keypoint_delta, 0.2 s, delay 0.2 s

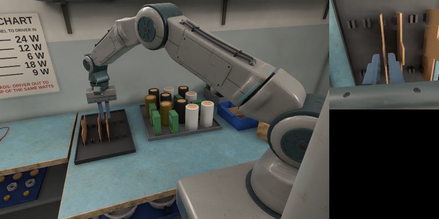R -261 391 726, 0 100 0, -96 0 -29, 13. Base. Camera 486, -1 45 89, 100 3 0

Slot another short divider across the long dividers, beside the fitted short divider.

R500524500499500501499500501 B500500500
